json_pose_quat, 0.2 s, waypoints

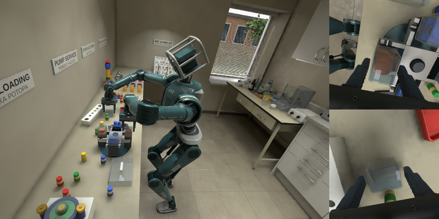R 564 -230 43, 0 1 -100, -100 1 0, 74. L 368 148 149, 1 0 -100, 100 3 1, 54. Base. Camera 303 968 762, -15 -87 -48, -99 9 14
{"right": {"position": [0.564, -0.230, 0.043], "rotation": [0.002, -0.704, 0.711, 0.003], "gripper": 0.074}, "left": {"position": [0.368, 0.148, 0.149], "rotation": [0.003, 0.695, 0.719, 0.001], "gripper": 0.054}, "base": [0.000, 0.000, 0.000]}

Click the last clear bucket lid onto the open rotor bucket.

{"right": {"position": [0.564, -0.230, 0.041], "rotation": [0.002, -0.704, 0.711, 0.002], "gripper": 0.051}, "left": {"position": [0.368, 0.148, 0.148]}}
